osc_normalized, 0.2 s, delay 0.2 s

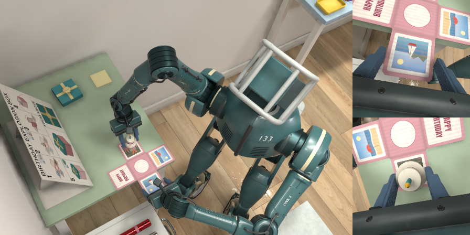R 284 -382 877, 16 29 -94, 89 -45 1, 48. L 367 -205 818, -32 -63 -71, -89 45 0, 86. Base. Camera 852 41 2285, -47 -20 -86, -53 84 9

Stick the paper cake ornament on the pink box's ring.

[0.049, 0.096, 0.001, 0.000, 0.000, 0.000, 0.23, 0.007, 0.015, 0.000, -0.002, -0.001, -0.011, -1.00, 0.000, 0.000, 0.000]
